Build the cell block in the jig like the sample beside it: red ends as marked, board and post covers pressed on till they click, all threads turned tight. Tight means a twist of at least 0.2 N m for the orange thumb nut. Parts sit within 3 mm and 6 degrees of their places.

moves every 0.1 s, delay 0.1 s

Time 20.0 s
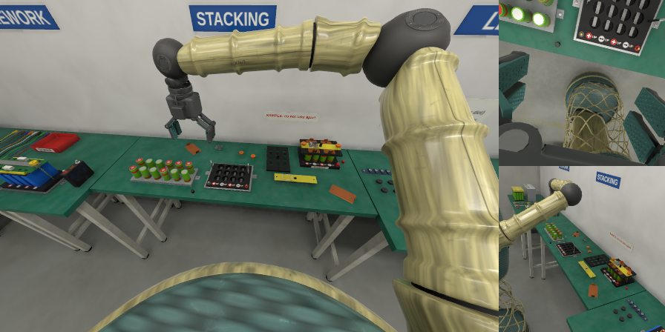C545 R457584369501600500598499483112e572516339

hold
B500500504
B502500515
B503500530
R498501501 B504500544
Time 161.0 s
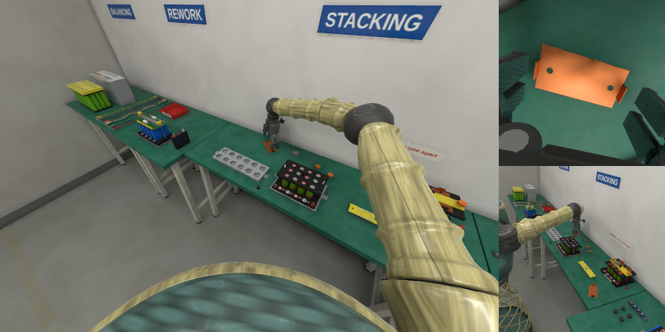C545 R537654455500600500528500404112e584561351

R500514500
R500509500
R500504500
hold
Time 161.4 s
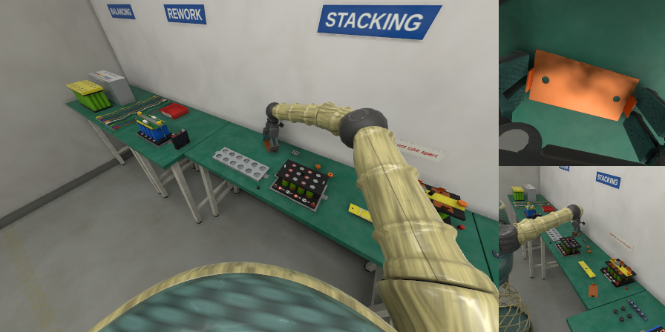C545 R537661456500600500527500404112e583565351

R500500500500500500488
hold
hold
R500501500
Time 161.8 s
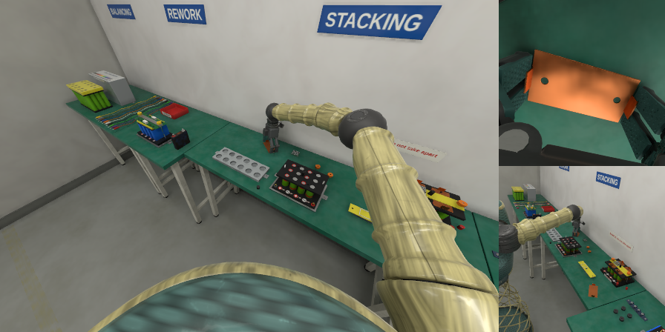C545 R537661456500600500527500404107e583565351

hold
hold
R500493500
R501484498500499500500e507492498
R503472491500492500500e516482495
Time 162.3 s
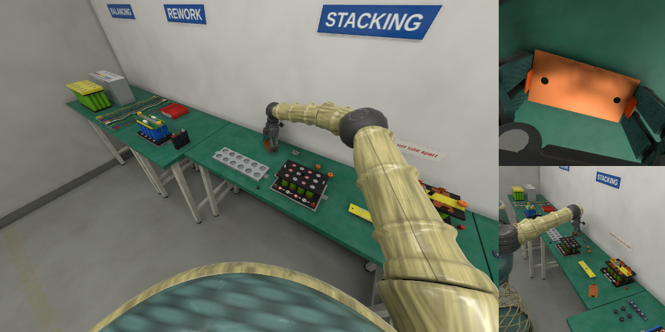C545 R537659456500600500528500404107e583564351

R504465482500484500500e524472491
R507470473500476500500e532470487
R509480467499470500500e537477485
R510487464499467500500e538482484
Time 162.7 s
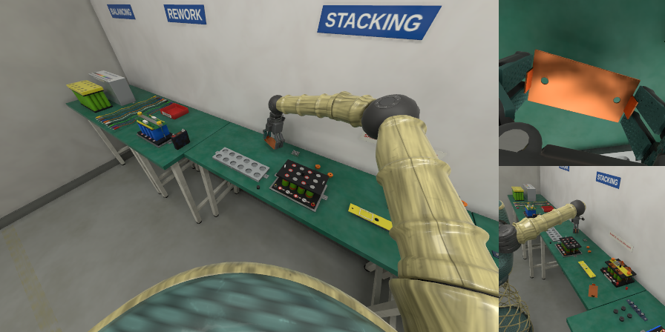C545 R540647447500600501553501416107e593554347

R510489464499467500500e536484483
R510488463499467500500e534486483
R509488463499467500500e533488482
R510488464499468500500e531490482
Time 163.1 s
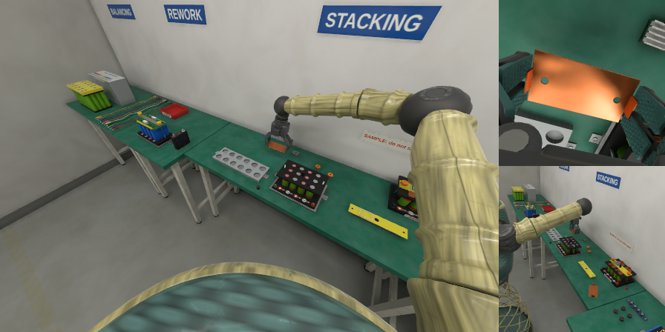C545 R544642431500600501588500452107e610546340

R510488464499467500500e531491481
R510488463499467500500e530492481
R510489463499467500500e528493481
R509489463499467500500e527493480
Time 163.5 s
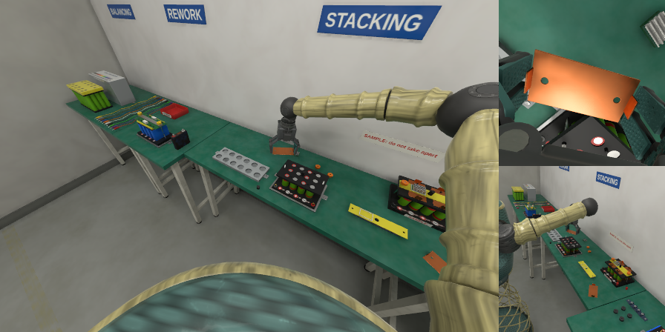C545 R548637415500600501600500500107e623542331

R509489464499467499500e526495480
R510488464499467499500e526497480
R510489463499467500500e526496478
R510491464499467500500e525498478
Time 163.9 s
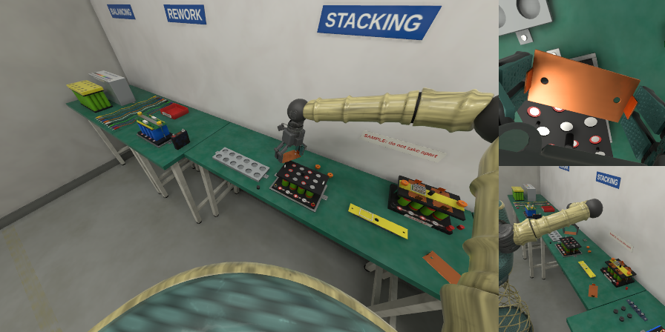C545 R552632399500600501588499548107e635540322

R509495465499469500500e522502481
R507507473499476500500e517506487
R505518482499484500500e511511494
R502520491499492500500
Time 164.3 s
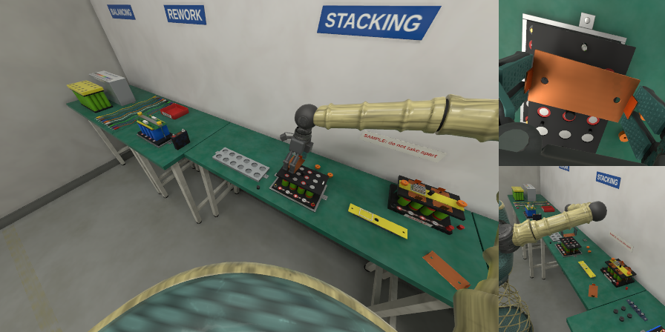C545 R556633386500600501561500579107e645540314

R500514497
R499506500
hold
R500500500
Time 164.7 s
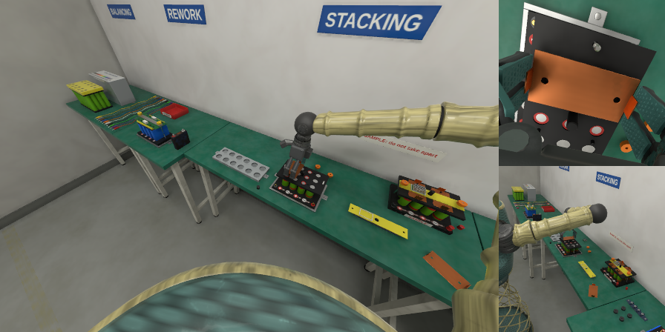C545 R556638384500600500558500582107e646543314

hold
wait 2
R502503499500499500500
R504506498500498501500
R503508498
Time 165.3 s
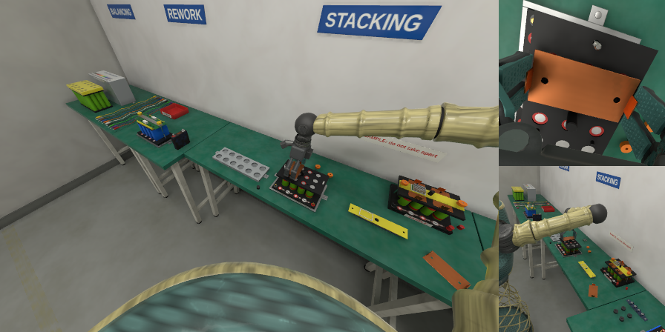C545 R557639384499600500557500582107e646543313

R501508499
R499505500
hold
hold
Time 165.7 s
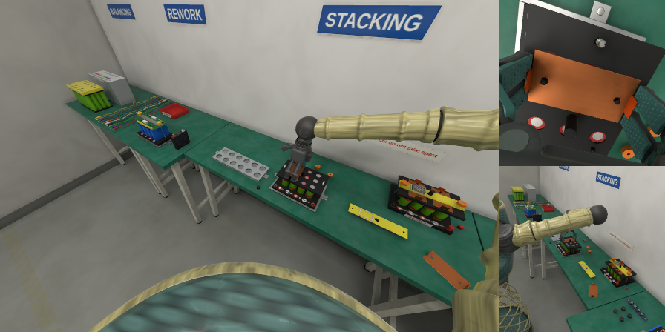C545 R557642383499600500557501582107e647545313

hold
R500500500500500500510
hold
hold
hold
